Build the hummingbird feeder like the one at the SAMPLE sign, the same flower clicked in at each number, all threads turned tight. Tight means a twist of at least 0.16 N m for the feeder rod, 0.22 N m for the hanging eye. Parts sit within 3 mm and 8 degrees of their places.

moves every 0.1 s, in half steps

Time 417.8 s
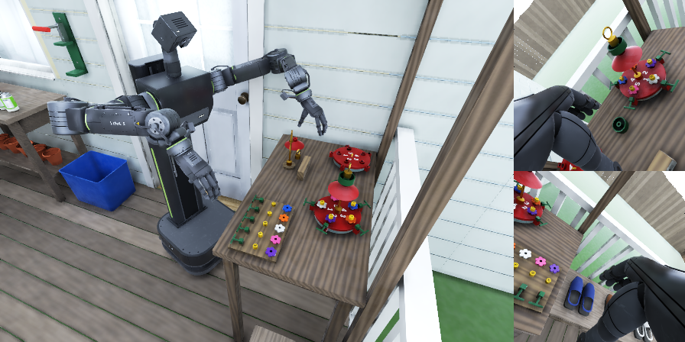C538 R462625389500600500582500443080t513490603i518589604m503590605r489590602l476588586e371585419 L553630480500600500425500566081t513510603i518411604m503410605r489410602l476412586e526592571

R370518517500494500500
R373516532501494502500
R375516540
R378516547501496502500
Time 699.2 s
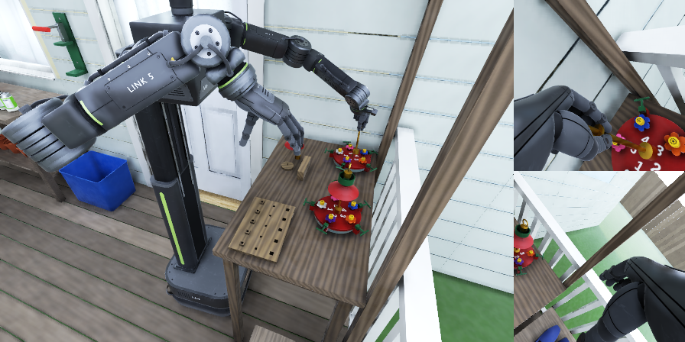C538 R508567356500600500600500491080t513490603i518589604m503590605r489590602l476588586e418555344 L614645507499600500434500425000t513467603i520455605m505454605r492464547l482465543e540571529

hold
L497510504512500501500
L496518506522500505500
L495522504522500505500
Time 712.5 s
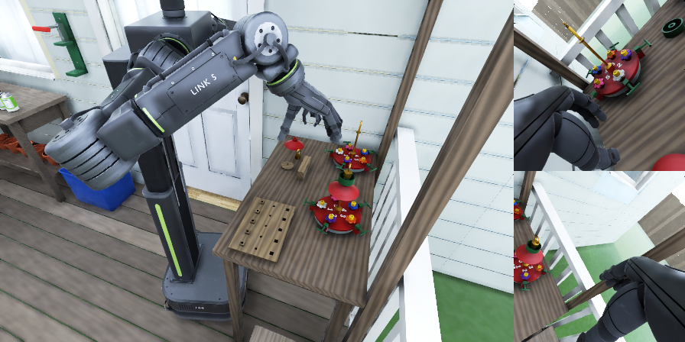C538 R526566363500600500599500512080t513490603i518589604m503590605r489590602l476588586e441555333 L565660545505600503409504540036t513485604i520436605m505436605r492466555l482467550e493567577

L399588536493494504500
L411576533495494503500
L428562527496494501500
L454538515
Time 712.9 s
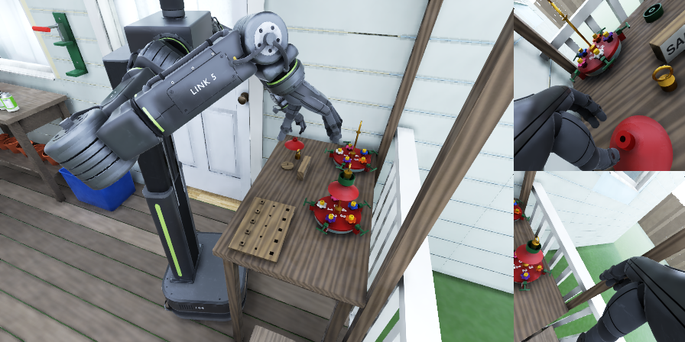C538 R526566363500600500599500512080t513490603i518589604m503590605r489590602l476588586e441555333 L550674550504600499407504537036t513485604i520436605m505436605r492466555l482467550e481576581

hold
hold
hold
hold
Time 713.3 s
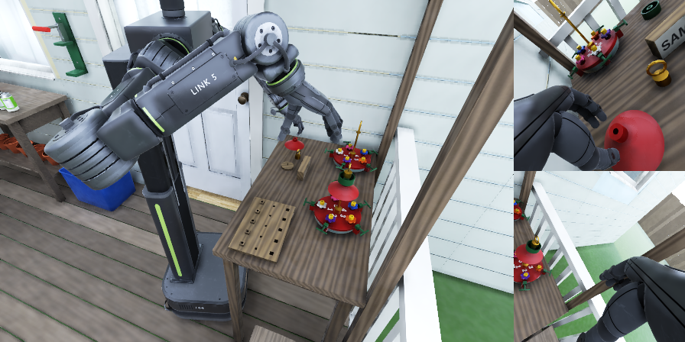C538 R526567363500600500599500512080t513490603i518589604m503590605r489590602l476588586e441555333 L549675551504600499407504536036t513485604i520436605m505436605r492466555l482467550e479578581

hold
hold
L500500498498482500500
L503500495498464500500
L503500493500448500500
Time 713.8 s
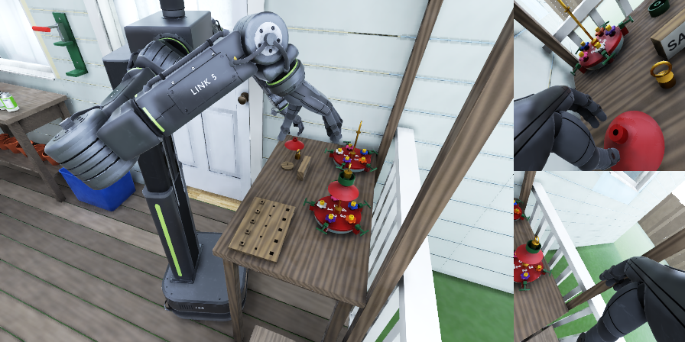C538 R526567363500600500599500512080t513490603i518589604m503590605r489590602l476588586e441555333 L549675550503600499404503527036t513485604i520436605m505436605r492466555l482467550e476581581

L505498495502440500500e474542487
L505498495502434500500
L506498492500434498500
L504498493500442498500
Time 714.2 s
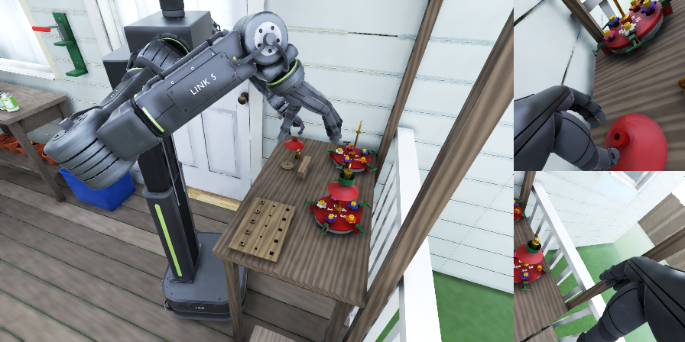C538 R526566363500600500599500512080t513490603i518589604m503590605r489590602l476588586e441555333 L550675549503600500401503489036t513485604i520436605m505436605r492466555l482467550e473588578

L503498493500454500500
L501498496500472500500
hold
hold
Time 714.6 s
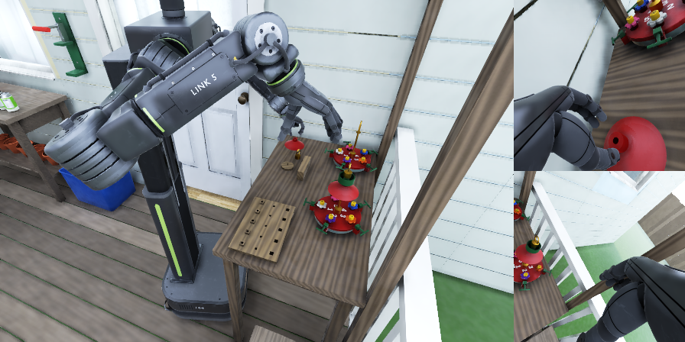C538 R526567363500600500599500512080t513490603i518589604m503590605r489590602l476588586e441555333 L551675548503600500405503468036t513485604i520436605m505436605r492466555l482467550e473592576

hold
hold
hold
L500500500
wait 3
L498516500
L500532500502500500500
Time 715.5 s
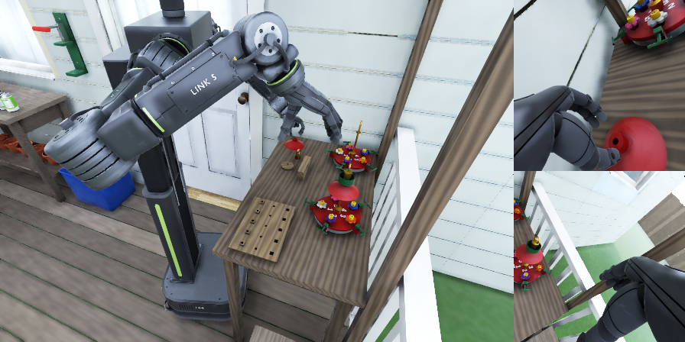C538 R526567363500600500599500512080t513490603i518589604m503590605r489590602l476588586e441555333 L551675548503600501405503468036t513485604i520436605m505436605r492466555l482467550e473593575

L500542500
L498538500
L498526500
hold
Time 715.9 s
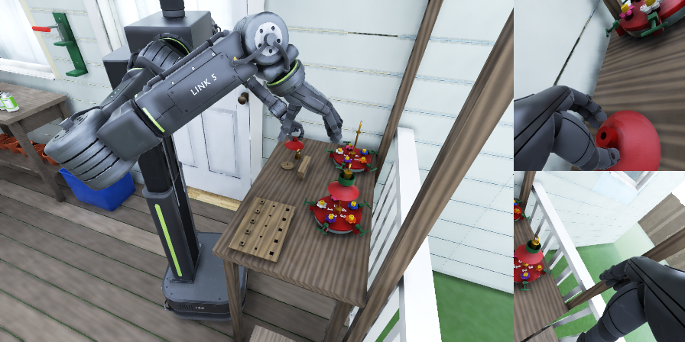C538 R526567363500600500599500512080t513490603i518589604m503590605r489590602l476588586e441555333 L551682548503600501405503468036t513485604i520436605m505436605r492466555l482467550e473597572

hold
hold
Lt500497500i500502500m500502500
Lt500492500i500508500m500508500
Lt499489500i500511500m500511500
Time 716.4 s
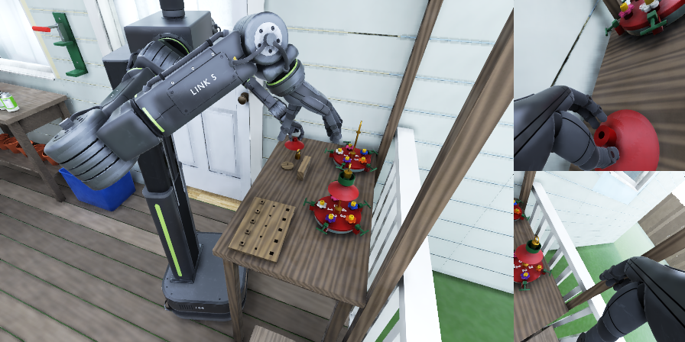C538 R526567363500600500599500512080t513490603i518589604m503590605r489590602l476588586e441555333 L551683548503600502405504468030t513482605i520439605m505439605r492466555l482467550e473597571

Lt500498500i499500500m500501500
Lt500493498i499502499m500503499r500500499l500500499
Lt501492498i499502500r500500497l500500498
L498496500t500494499i500503500
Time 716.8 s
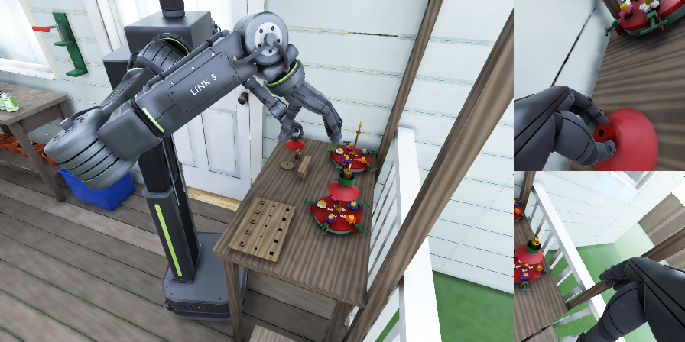C538 R526567363500600500599500512080t513490603i518589604m503590605r489590602l476588586e441555333 L551683548503600502405504468019t513475604i519444605m505444605r492466554l482467549e473597571

L503474497t500497500l501500498
L512450491t500495499i500503499m500503499r500500498l501500498
L532424478t500494498r500500498e522472513
L552410465t500493498m500503499r500500498l500500498e536472506
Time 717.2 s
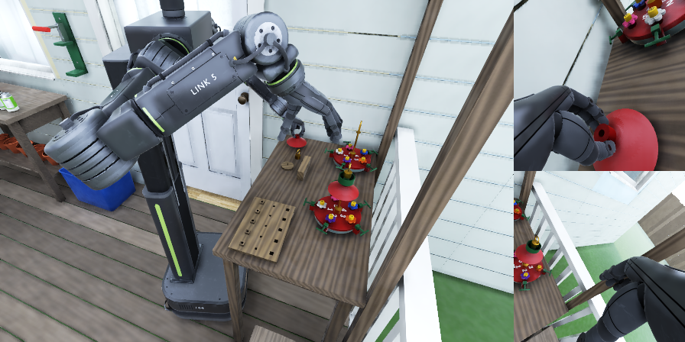C538 R526567363500600500599500512080t513490603i518589604m503590605r489590602l476588586e441555333 L554675547503600502405504468018t513475604i520444605m505444605r492466551l483467547e474594573

L564402458t501492498i500504499m500505499r500500498l500500498
L569400453t501491498i499505499r500500498
L569398453r500499498l500499498
L569396453
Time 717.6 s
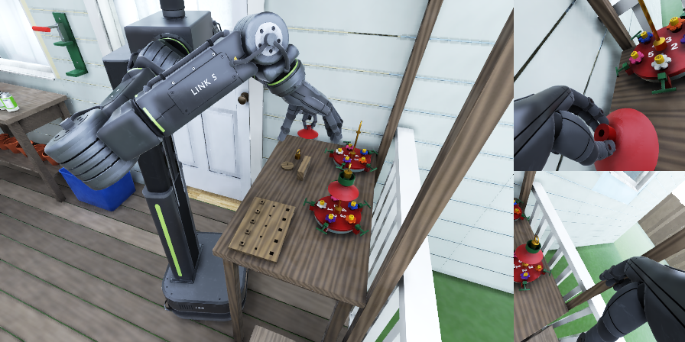C538 R526567363499600500599501512080t513490603i518589604m503590605r489590602l476588586e441555333 L566658539503600502405504468017t513475604i520445605m505445605r492466549l482467545e483591572

L569396453r499499499
L569398453
L569398453t501490497i500505499m500505498r499499499l500499499
L570398455r500499499e569476459
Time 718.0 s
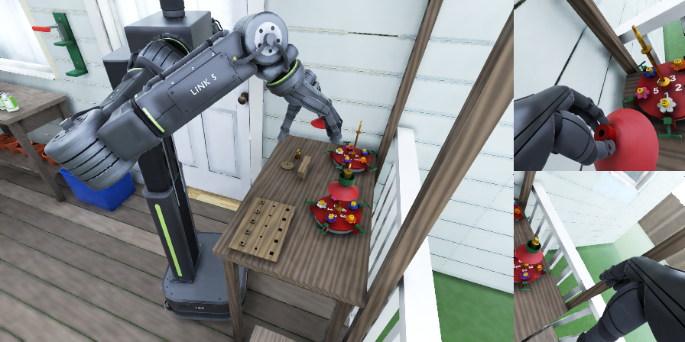C538 R526567363500600500599500512080t513490603i518589604m503590605r489590602l476588586e441555333 L579639530503600502405503468017t513475604i520445605m505445605r491465548l482466543e494589566

L570398455
L566400456
L556412460e560466457
L544430469e550460468
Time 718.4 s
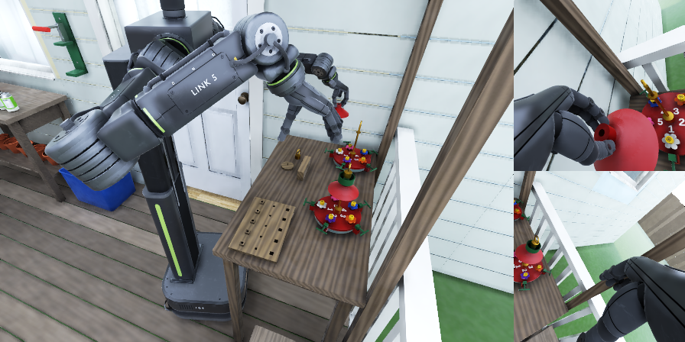C538 R526567363500600500599500512080t513490603i518589604m503590605r489590602l476588586e441555333 L592622522503600502405503468017t513474604i520445605m506445605r492464547l482465543e506584558

L525458482e531468483
L509480494
hold
L499498502
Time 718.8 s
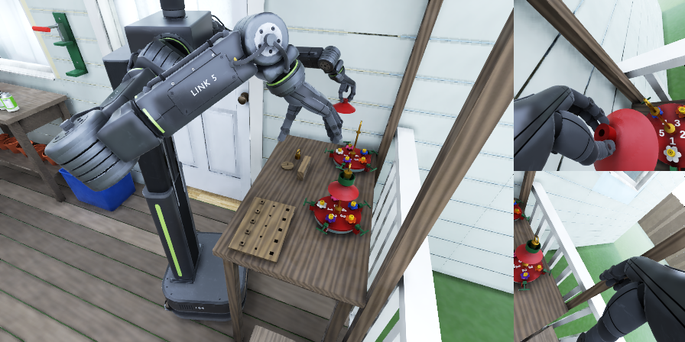C538 R526567363500600500599500512080t513490603i518589604m503590605r489590602l476588586e441555333 L595617519503600502405503468017t513474604i520445605m506445605r492464547l482465543e509579556

hold
hold
R498506500e502504500 L498506500e500506500
R498516500e502516500 L496516501e500518500
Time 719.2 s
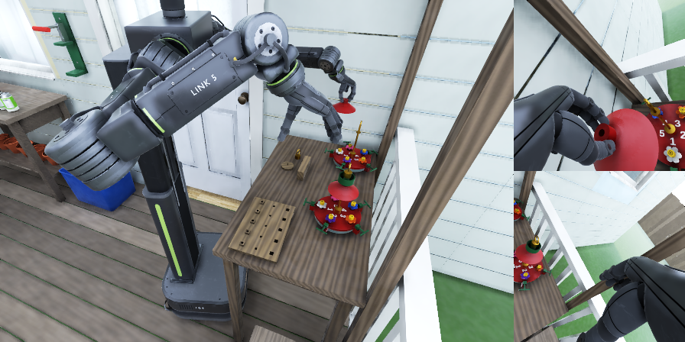C538 R526567363500600500599500512080t513490603i518589604m503590605r489590602l476588586e441555333 L595617519503600502405504468017t513474604i520445605m506445605r492464547l482465543e510580556

R497530503e502530500 L497530503e500532500
R497542503e502542500 L497544503e500544498
R497556503e498548500 L499556502e499552496
R498554500e498548500 L498554500e501552498
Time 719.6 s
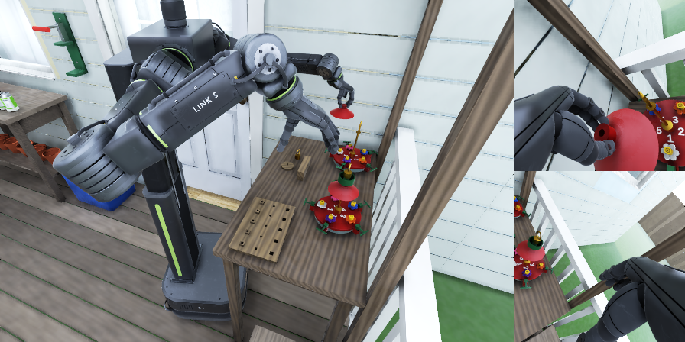C538 R526574363500600500599500512080t513490603i518589604m503590605r489590602l476588586e441563333 L595624520503600502405504468017t513474604i520445605m506445605r492464547l482465543e509587556

R498554500e500548500 L498552500i499506498e501552498
R498552500e502550500 L498552500e501552498
R497552503e502550500 L496552501e500552498
R497546503e502548500 L496548501e501550498
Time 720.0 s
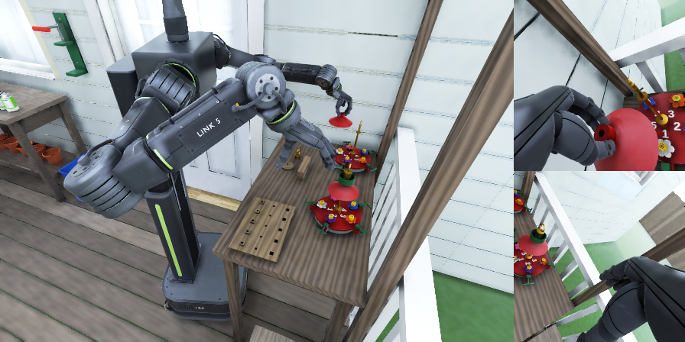C538 R526585363500600500599500512080t513490603i518589604m503590605r489590602l476588586e440572333 L595635519503600502405504468017t513475604i520445605m506445605r492464547l482465543e509596556

R497546503e502546500 L499546502e502548500
R498550500e502548500 L499550502e501550498
R498548500e502546500 L499546502t502491498i499504499e501550498
R498546500e502548500 L498548500t502493498m500503499e501550498
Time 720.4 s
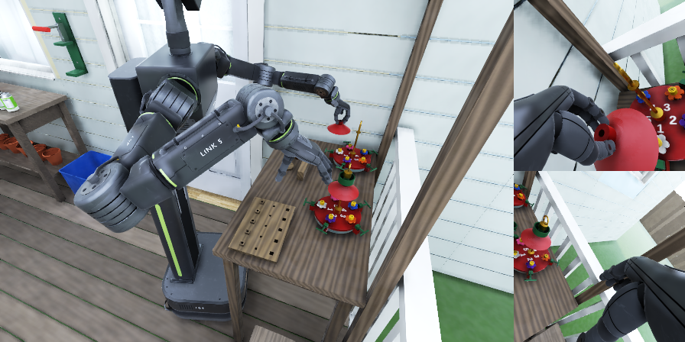C538 R526594363500600500599500512080t513490603i518589604m503590605r489590602l476588586e440581333 L595644520503600502405504468017t513475604i520445605m506445605r492464547l482465543e509605556

R497546503e504548499 L498546500e501550498
R497546503e504548499 L498546500i499504499e502550500
R498548500e502548500 L498548500t500493498e502550500
R498546500e504548499 L496546501e502550500
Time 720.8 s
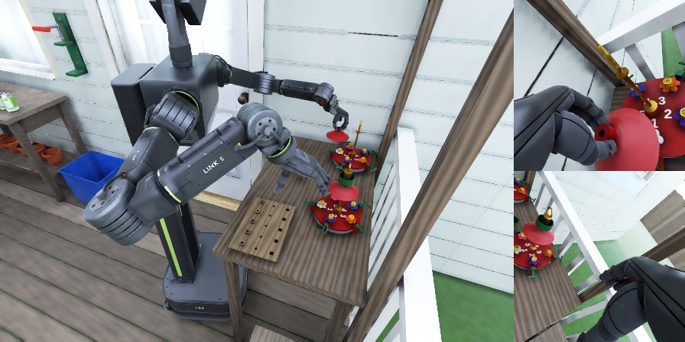C538 R526602363500600500599500512080t513490603i518589604m503590605r489590602l476588586e441590333 L595652519503600502405504468018t514475604i520445605m506445605r492464547l482465543e509614556

R498538500e506544499 L497538503e502546500
R497524503e506530499 L499522502e502532500
R497510503 L499510502
hold
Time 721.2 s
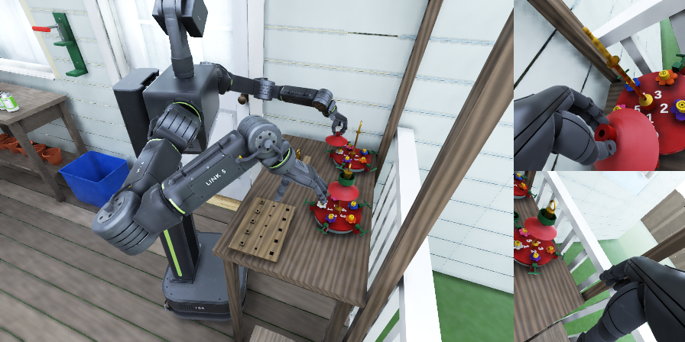C538 R526608363499600500599501512080t513490603i518589604m503590605r489590602l476588586e441596333 L595658520503600502405504468018t514475604i519445605m506445605r492464547l482465543e510621556

hold
hold
hold
E489499
E464495
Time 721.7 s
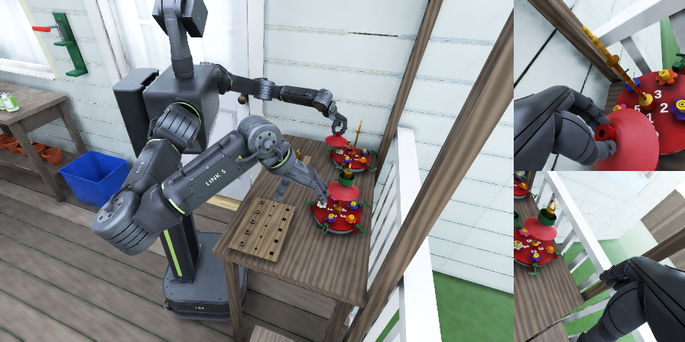C538 R526608363500600500599500512080t513490603i518589604m503590605r489590602l476588586e441596333 L595658520503600502405504468018t514475604i519445605m506445605r492464547l482465543e509621556

E430490
E398485
E373482
E360480
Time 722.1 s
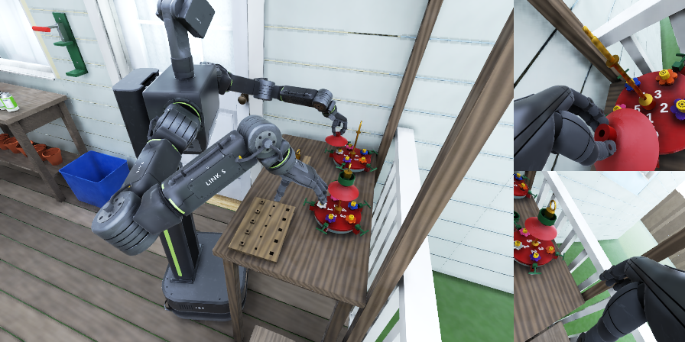C538 R526608363500600500599500512080t513490603i518589604m503590605r489590602l476588586e441596333 L595658520503600502405504468018t514475604i519445605m506445605r492464547l482465543e509621556

E360480
E373482
L497498500 E398486
E432491
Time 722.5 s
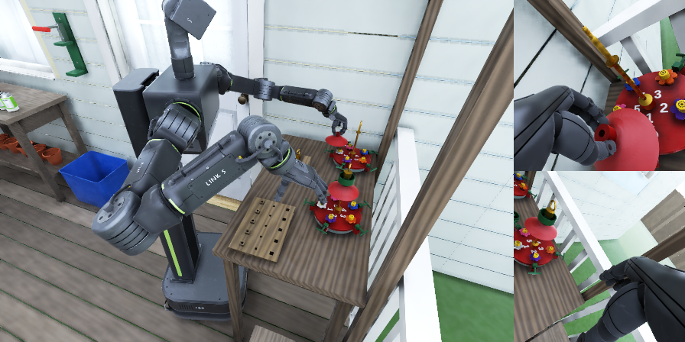C538 R526608363500600500599500512080t513490603i518589604m503590605r489590602l476588586e441596333 L595658520503600502405504468018t514475604i519445605m506445605r492464547l482465543e509621556

hold
hold
Lt499493498
hold
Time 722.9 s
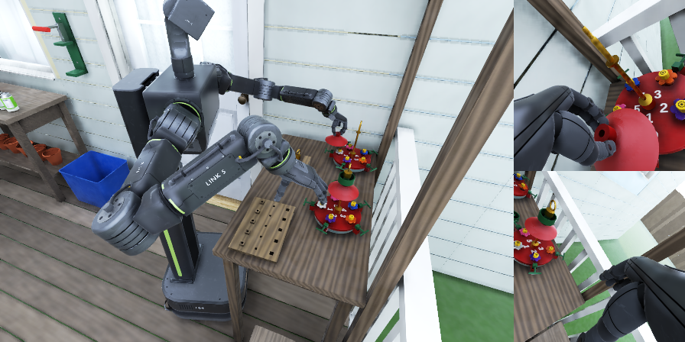C538 R526608363500600500599500512080t513490603i518589604m503590605r489590602l476588586e441596333 L595658519503600502405504468018t513475604i519445605m506445605r492464547l482465543e509621556

hold
hold
L498492501
L500464500e509472505
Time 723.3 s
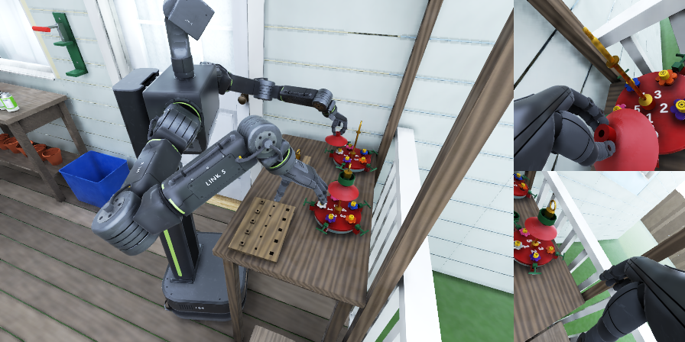C538 R526608363500600500599500512080t513490603i518589604m503590605r489590602l476588586e441596333 L595657519503600502405504468018t512475604i519445605m506445605r492464547l482465543e510621556

L504428499e518442509
L507396498t501492498i500504499e524418511
L507378496t501491498m500504499e525404507
L508368494t502489497i500505499m499505498e522392504
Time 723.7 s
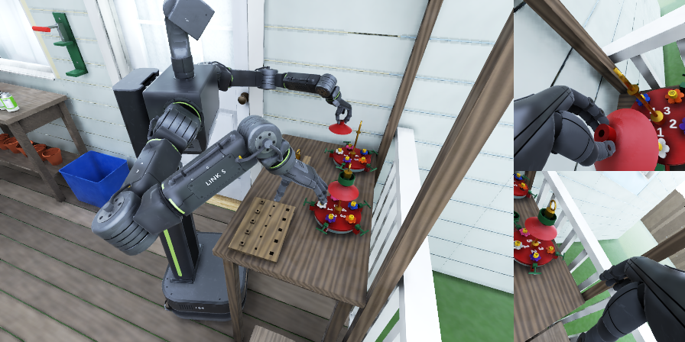C538 R526608363500600500599500512080t513490603i518589604m503590605r489590602l476588586e441596333 L597639519504600502405504468017t512475604i520445605m506445605r492464547l482465543e513608558

L510370492i499505499e519384497
Re501500498 L530392481i499506498m500506498e529392471
L553420467498500501500m500505498e540408438
L575464452e548434409
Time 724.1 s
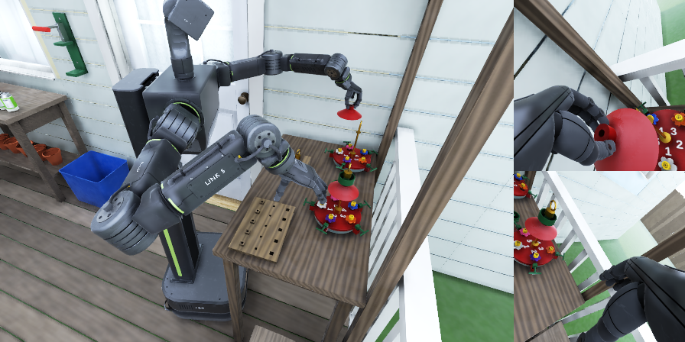C538 R526608363500600500599500512080t513490603i518589604m503590605r489590602l476588586e441596333 L604621514503600501405503468017t513475604i520445605m505446605r492464547l482465543e518589554

L583502446e548468395
L561538459
L533554478
L510546494
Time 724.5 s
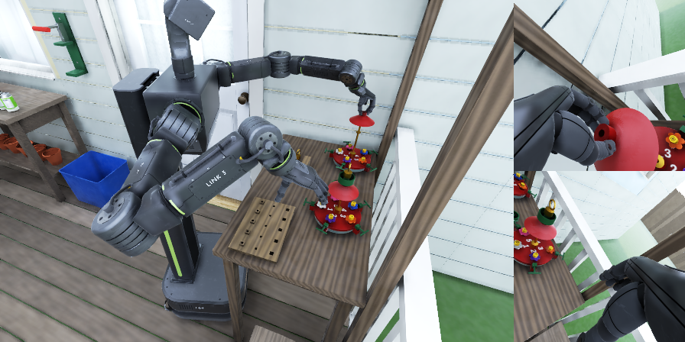C538 R526608362499600500599501512080t513490603i518589604m503590605r489590602l476588586e441596333 L614627507502600501405502468017t513475604i520445605m505446605r492464547l482465543e524586539

hold
Lt500493498i499504499m500503499
L496502499501500498500
hold
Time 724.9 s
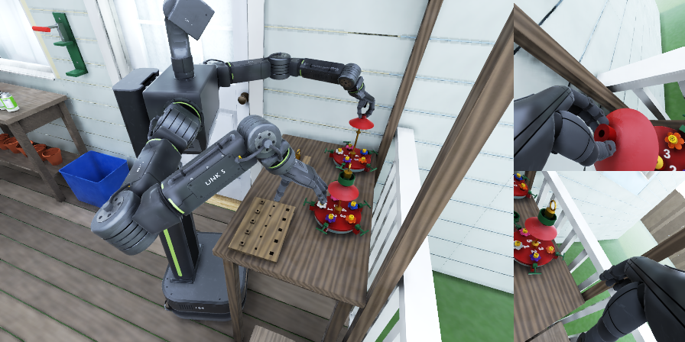C538 R526608363500600500599500512080t513490603i518589604m503590605r489590602l476588586e441596333 L614629507503600501405503468017t513475604i520445605m505446605r492464547l482465543e525588539

hold
L495508503
L495518505502500501500
L495522505
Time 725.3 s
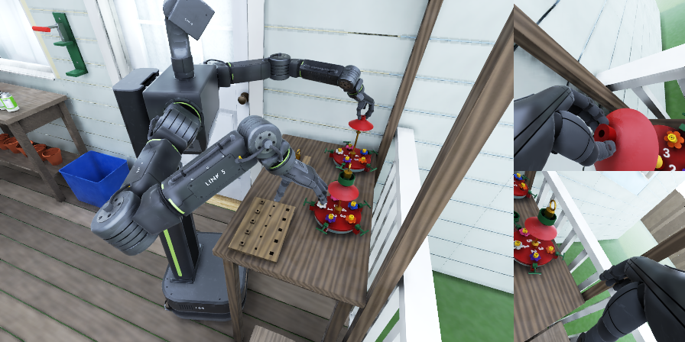C538 R526608363500600500599500512080t513490603i518589604m503590605r489590602l476588586e441596333 L614631508503600502405504468017t513475604i520445605m505446605r492464547l482465543e525588539

L497518503502500501500
L498510501
hold
R498498501
hold
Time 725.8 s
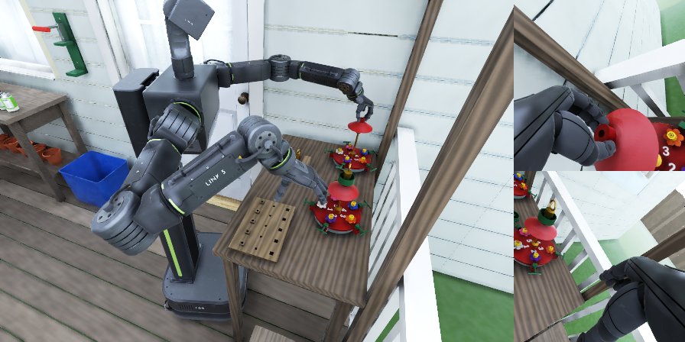C538 R526608363500600500599500512080t513490603i518589604m503590605r489590602l476588586e441596333 L614633508503600502405504468017t513475604i520445605m505446605r492464547l482465543e525590539

hold
hold
hold
L495498503
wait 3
L497518503
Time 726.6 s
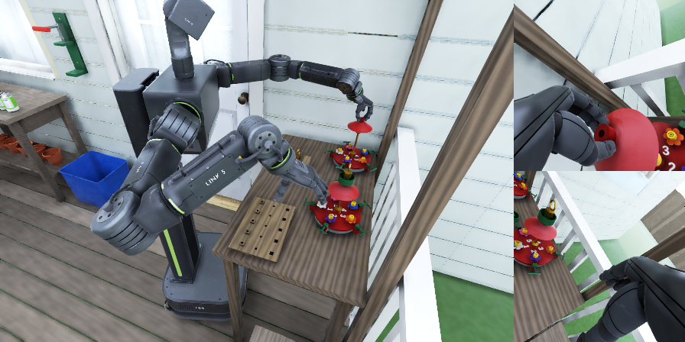C538 R526608363500600500599500512080t513490603i518589604m503590605r489590602l476588586e441596333 L614633508503600502405504468017t513475604i520445605m505446605r492464547l482465543e525590540

L497536503
L498550501
L499552502
L497544503
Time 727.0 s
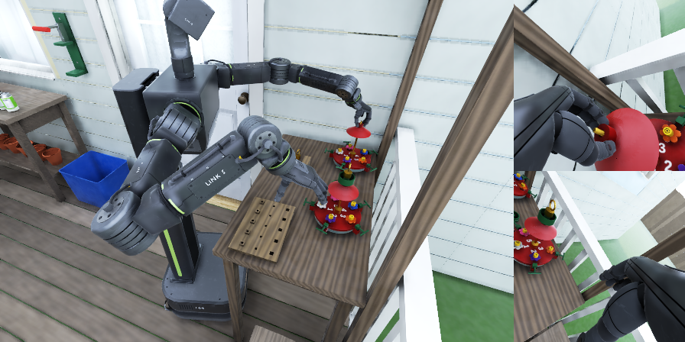C538 R526608362500600500599500512080t513490603i518589604m503590605r489590602l476588586e441596333 L614641508503600502405503468017t513475604i520445605m505446605r492464547l482465543e525594539

L497534503
L497518503
hold
hold
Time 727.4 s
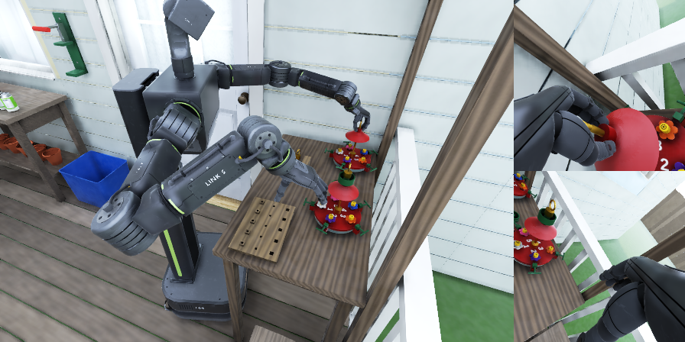C538 R526608362500600500599500512080t513490603i518589604m503590605r489590602l476588586e441596333 L614645508503600502405504468017t513475604i520445605m505446605r492464547l482465543e525596539

hold
Lt500496500i500502500m500501500
Lt500501500i500501500m500501500
Li500499500m500499500
Lt500501500i500498500m500498500
Lt500502500i500497500m500497500
L498498501t500503500i500497500m500497500
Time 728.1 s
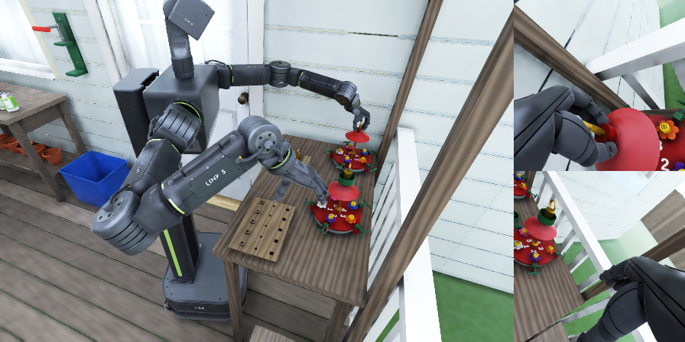C538 R526608363500600500599500512080t513490603i518589604m503590605r489590602l476588586e441596333 L614645508503600502405504468022t513478604i520443605m505444605r492464547l482465543e525596539

Lt500509500i500491500m500491500r500500501l500500502
Lt500514500i500486500m500486500r500502505l500501503
Lt500517500i500483500m500483500r500501504l500502505
Lt500515500i500486500m500485500
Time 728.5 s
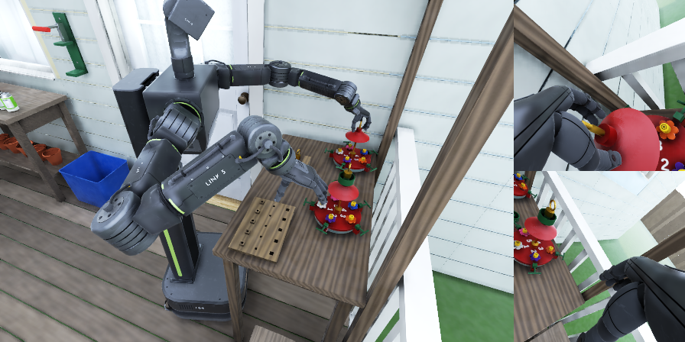C538 R526608363500600500599500512080t513490603i518589604m503590605r489590602l476588586e441596333 L614645508503600502405504468050t513491605i520428605m505429605r492466551l482466546e525596539

Lr500500502l500500502
Li500497500l501500501
Lr500500502l501500501
Lr500500502l500500501
Ll500500501
Ll500500501
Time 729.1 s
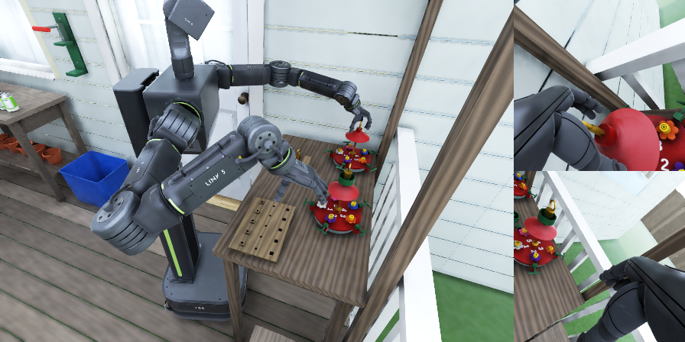C538 R526608363500600500599500512080t513490603i518589604m503590605r489590602l476588586e441596333 L614645508503600502405504468068t513501605i520420605m505420605r492466554l482467549e525596539

L498480501r500500501
L498450501e502470499
L490434491
L478442473500504500500
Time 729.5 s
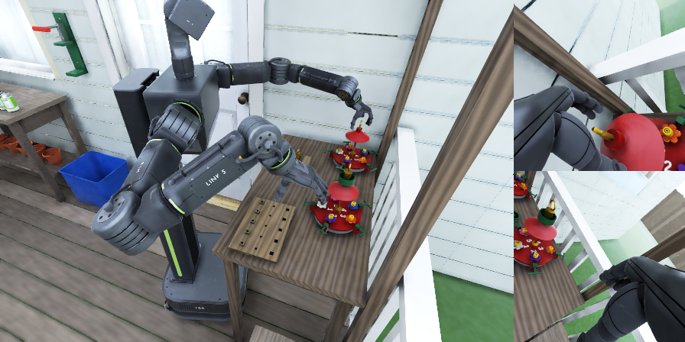C538 R526608363499600500599501512080t513490603i518589604m503590605r489590602l476588586e441596333 L613639507503600502405504468068t513501605i520420605m505420605r492466555l482467550e525592539

L464478451500506500500
L455522431499508502500
L450560424498508501500
L451580422498510501500
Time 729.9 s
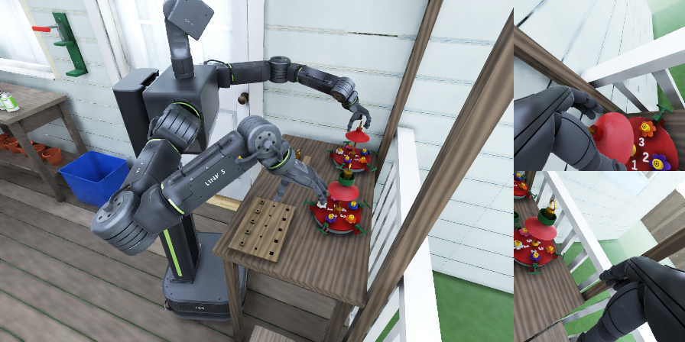C538 R526608363500600500599500512080t513490603i518589604m503590605r489590602l476588586e441596333 L606640496503600502404503472068t513501605i520420605m505420605r492466555l482467550e525592539

L452588425498510501500
L452590427498510501500e506540471
L453592431498508501500e505538468
L453592431498508499500
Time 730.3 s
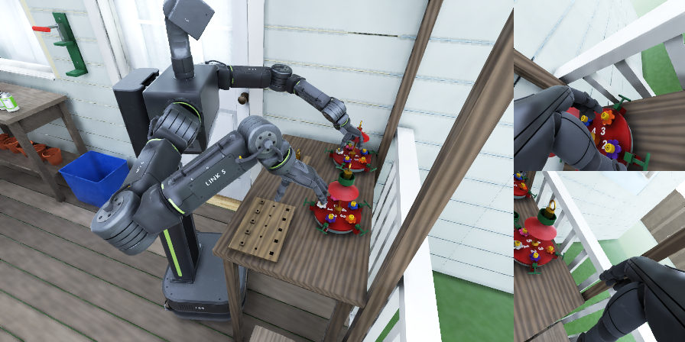C538 R526608363500600500599500512080t513490603i518589604m503590605r489590602l476588586e441596333 L598656482502600501402503478068t513501605i520420605m505420605r492466555l482467550e526600535

L455592431500508500500
L455592430499508502500
L457584436498508501500
L462570448498506499500
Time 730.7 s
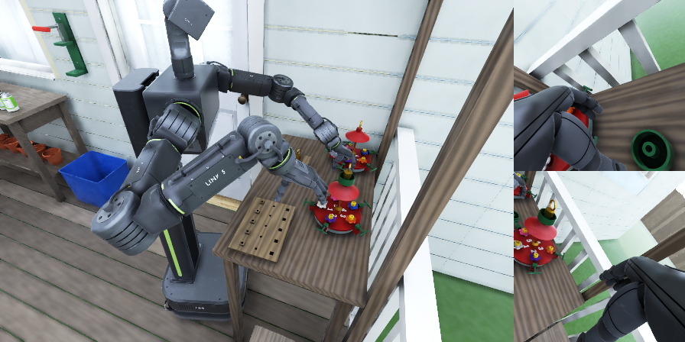C538 R526608362500600500599500512080t513490603i518589604m503590605r489590602l476588586e441596333 L591673470502600501402502483068t513501605i520420605m505420605r492466555l482467550e526609527

L472548465498506499500
L486524484
hold
L498500501
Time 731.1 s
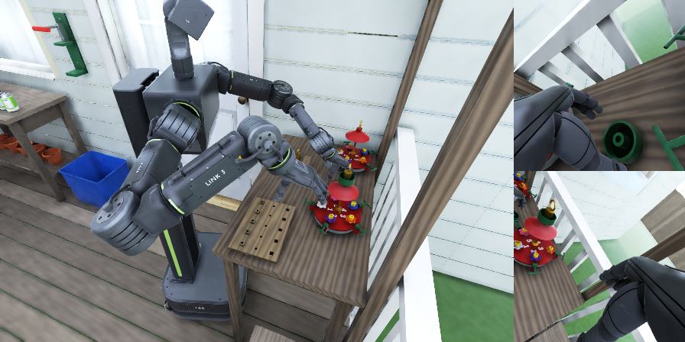C538 R526608363500600500599500512080t513490603i518589604m503590605r489590602l476588586e441596333 L587679465502600500401502485068t513501605i520420605m505420605r492466555l482467550e525613524

hold
hold
L501518498
L501538496500498500500
L501550496e495522472
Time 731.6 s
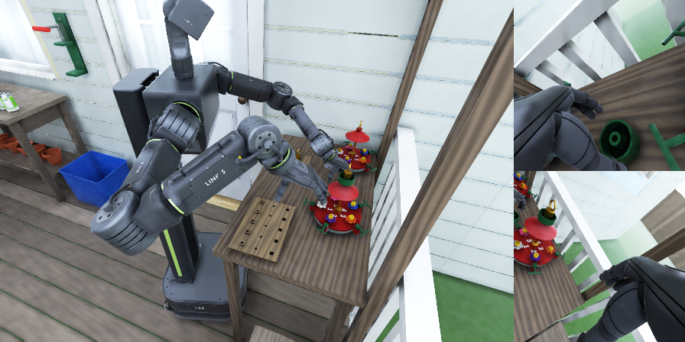C538 R526608363500600500599500512080t513490603i518589604m503590605r489590602l476588586e441596333 L588683464502600500401502485068t513501605i520420605m505420605r492466555l482467550e525615522

L498546499
L498530501
hold
hold
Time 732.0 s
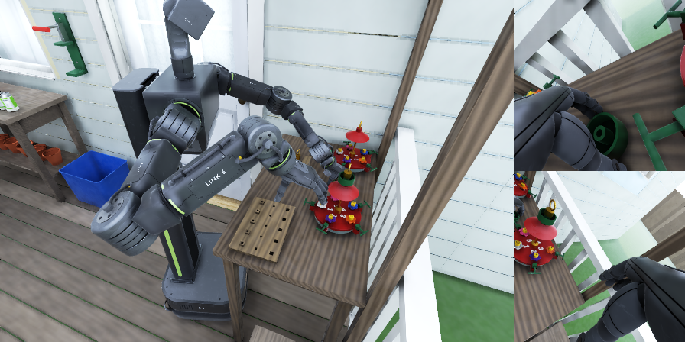C538 R526608362500600500599500512080t513490603i518589604m503590605r489590602l476588586e441596333 L588689464502600500401502484068t513501605i520420605m505420605r492466555l482467550e524617520

hold
Lt500498500i500503500m500503500
Lt500492500i500509500m500508500
Lt500488500i500512500m500512500
Lt499489500i500510500m500511500
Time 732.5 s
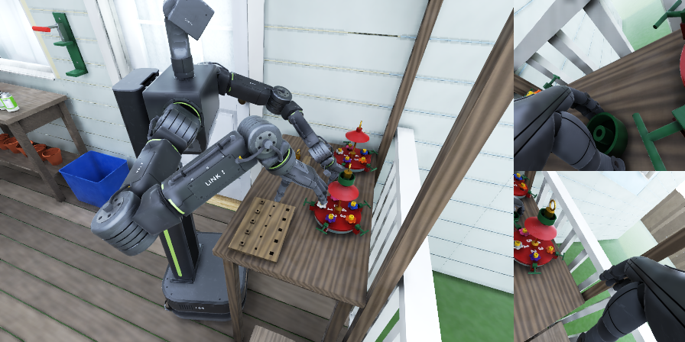C538 R526608362500600500599500512080t513490603i518589604m503590605r489590602l476588586e441596333 L588689464502600500401502484053t513494605i520429605m505428605r492466555l482467550e524617520

Lt500496500i500502500m500502500
Lt500491499i499503500m500503499r500500498l500500498
Lt501485499i499506500m500505499l501500498
Lm500506499r500500498
